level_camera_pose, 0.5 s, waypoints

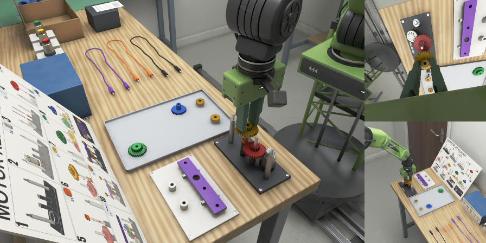R 118 420 461, -1 100 0, -85 0 -52, 22. Camera 514, -3 66 75, 100 4 0
R529605365499600500415500448022

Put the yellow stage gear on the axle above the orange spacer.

R529608365500600500415500448000
